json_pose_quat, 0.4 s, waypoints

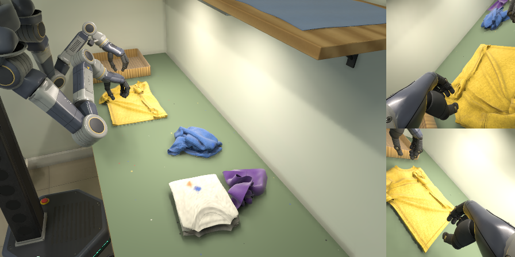R 392 49 922, 7 2 -100, 92 38 7, 28, tips 15 25 125, 21 68 125, 4 68 125, -13 69 122, -28 71 109. L 428 349 920, 6 -2 -100, -95 30 -6, 22, tips 15 -28 124, 21 -65 125, 4 -65 125, -12 -66 121, -28 -68 109. Base. Camera 353 -1200 1563, 25 79 -56, 96 -29 1
{"right": {"position": [0.392, 0.049, 0.922], "rotation": [0.021, 0.555, 0.831, 0.027], "gripper": 0.028, "thumb": [0.015, 0.025, 0.125], "index": [0.021, 0.068, 0.125], "middle": [0.004, 0.068, 0.125], "ring": [-0.013, 0.069, 0.122], "little": [-0.028, 0.071, 0.109]}, "left": {"position": [0.428, 0.349, 0.920], "rotation": [0.016, -0.591, 0.806, -0.026], "gripper": 0.022, "thumb": [0.015, -0.028, 0.124], "index": [0.021, -0.065, 0.125], "middle": [0.004, -0.065, 0.125], "ring": [-0.012, -0.066, 0.121], "little": [-0.028, -0.068, 0.109]}, "base": [0.000, 0.000, 0.000]}

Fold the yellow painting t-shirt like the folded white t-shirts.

{"right": {"position": [0.363, 0.048, 0.854], "rotation": [0.000, 0.628, 0.778, 0.001]}, "left": {"position": [0.519, 0.332, 0.856], "rotation": [0.001, -0.643, 0.766, 0.000]}}
